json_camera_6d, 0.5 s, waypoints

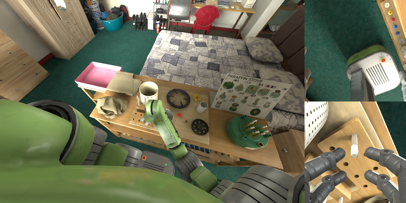R -26 130 742, -15 40 91, -70 60 -38, 26, tips 18 -20 147, 18 21 147, -18 21 147, -18 -21 147. L -495 288 679, 0 53 85, 70 -60 38, 126, tips 18 74 147, 18 -74 147, -18 -74 147, -18 74 147. Base. Camera 788, 0 -53 -85
{"right": {"position": [-0.026, 0.130, 0.742], "rotation": [0.693, 0.696, -0.188, -0.705, 0.599, -0.381], "gripper": 0.026, "thumb": [0.018, -0.020, 0.147], "index": [0.018, 0.021, 0.147], "middle": [-0.018, 0.021, 0.147], "ring": [-0.018, -0.021, 0.147]}, "left": {"position": [-0.495, 0.288, 0.679], "rotation": [-0.710, -0.599, 0.372, 0.704, -0.601, 0.377], "gripper": 0.126, "thumb": [0.018, 0.074, 0.147], "index": [0.018, -0.074, 0.147], "middle": [-0.018, -0.074, 0.147], "ring": [-0.018, 0.074, 0.147]}, "base": [0.000, 0.000, 0.000]}

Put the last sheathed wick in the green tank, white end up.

{"right": {"position": [-0.026, 0.132, 0.746], "rotation": [0.692, 0.697, -0.186, -0.705, 0.599, -0.380], "gripper": 0.008, "thumb": [0.018, -0.011, 0.147], "index": [0.018, 0.012, 0.147], "middle": [-0.018, 0.011, 0.147], "ring": [-0.018, -0.011, 0.147]}, "left": {"position": [-0.495, 0.288, 0.679], "rotation": [-0.710, -0.599, 0.371, 0.704, -0.601, 0.378], "gripper": 0.126, "thumb": [0.018, 0.074, 0.147], "index": [0.018, -0.074, 0.147], "middle": [-0.018, -0.074, 0.147], "ring": [-0.018, 0.074, 0.147]}, "base": [0.000, 0.000, 0.000]}
